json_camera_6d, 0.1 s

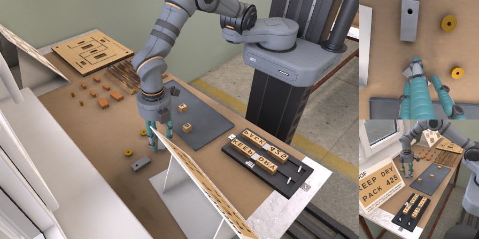R -69 72 876, 3 72 69, -100 2 3, 51. Base. Camera 1474, -3 -73 -69
{"arm": {"position": [-0.069, 0.072, 0.876], "rotation": [-0.004, 0.690, -0.724, -0.999, 0.020, 0.025], "gripper": 0.051}, "base": [0.000, 0.000, 0.000]}

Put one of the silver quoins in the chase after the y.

{"arm": {"position": [-0.069, 0.072, 0.876], "rotation": [-0.004, 0.690, -0.724, -0.999, 0.020, 0.025], "gripper": 0.037}, "base": [0.000, 0.000, 0.000]}
